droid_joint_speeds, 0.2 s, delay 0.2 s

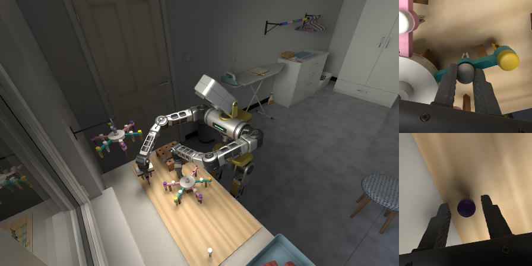R joints 89 26 -114 58 -87 79 -41, 556 -267 94, -7 -23 -97, -96 29 0, 42. L joints 83 -11 -101 76 86 -79 -131, 369 -132 104, 1 1 -100, -62 -78 -1, 22. Torso joints 454. Base. Camera 855 687 1113, -52 -62 -59, -74 67 -6

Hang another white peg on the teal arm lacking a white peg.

[0.00, 0.00, 0.00, 0.00, 0.00, 0.00, 0.00, 0.86, 0.00, 0.00, 0.00, 0.00, 0.00, 0.00, 0.01, 0.67, 0.000, 0.000, 0.000, 0.00]
